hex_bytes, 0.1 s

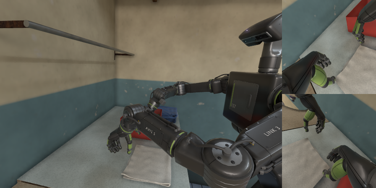R 31 363 716, 9 99 -13, -98 6 -18, 37, tips 15 21 124, 21 73 125, 4 73 125, -12 74 122, -28 75 109. L -62 373 558, 16 99 6, 81 -9 -58, 42, tips 15 -19 124, 21 -75 126, 4 -76 126, -12 -76 122, -28 -77 109. Base. Camera 487, 1 21 98, 100 -4 0

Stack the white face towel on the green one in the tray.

8467BD8047FB7D87509CF80080080080080080080080080080080080080080080081F7F17F88037D88BD8FE800800800800800800800800800800800800800800800800800800
